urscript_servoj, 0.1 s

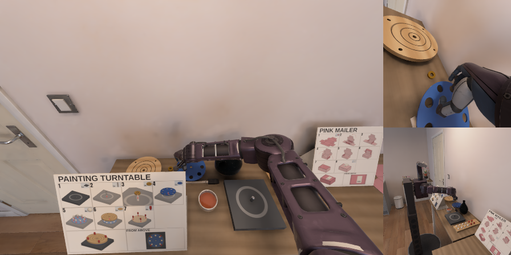R joints 82 18 -112 86 48 -41 60, 546 41 77, -1 0 -100, 84 54 -1, 26, tips 13 13 90, 13 66 92, 5 37 62, -9 34 55, -18 33 50. Torso joints 730. Base. Camera 138 -4 643, 78 -2 -62, -3 -100 0
servoj([1.4267, 0.3206, -1.9468, 1.5063, 0.8449, -0.7127, 1.0482])
rq_move(173)
set_thumb([0.013, 0.013, 0.090])
set_index([0.013, 0.066, 0.092])
set_middle([0.005, 0.037, 0.062])
set_ring([-0.009, 0.034, 0.055])
set_little([-0.018, 0.033, 0.050])
set_torso([0.730])
set_base([0.000, 0.000, 0.0000])

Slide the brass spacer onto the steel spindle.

servoj([1.3531, 0.1684, -1.9497, 1.2632, 0.8824, -0.6429, 0.9819])
rq_move(180)
set_thumb([0.013, 0.014, 0.091])
set_index([0.013, 0.064, 0.091])
set_little([-0.018, 0.033, 0.049])
